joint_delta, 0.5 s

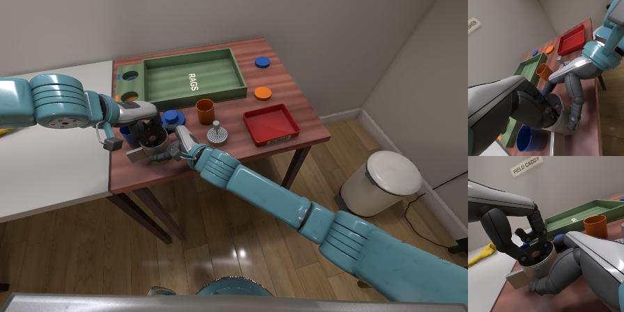R joints 39 -2 -62 81 0 -29 100, 495 213 44, 2 90 -43, 100 -2 0, 62, tips 16 8 124, 21 85 125, 4 86 125. L joints 109 59 -120 119 54 -39 49, 494 213 79, 0 0 -100, -87 49 0, 4, tips 15 -33 124, 16 -59 125, 6 -44 69. Torso joints 250. Camera 162 2 511, 55 1 -84, 2 -100 0

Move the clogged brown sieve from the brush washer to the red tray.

R496499500486498513501485t502535493i499478497m500487499 L567514517519601460444496t504470487i506530485m500500495 T506
